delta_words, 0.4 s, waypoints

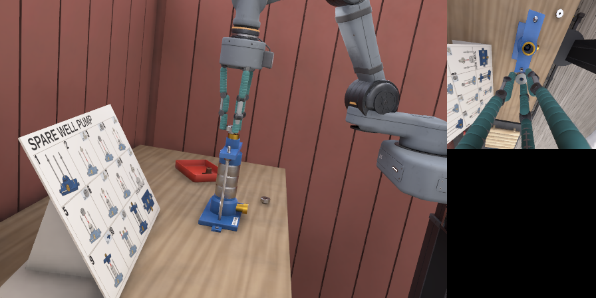R 42 150 903, 0 100 0, 66 0 75, 28. Base. Camera 410, 3 23 97, 99 -13 0

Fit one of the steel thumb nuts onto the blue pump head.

R down 32 away 1 close 5
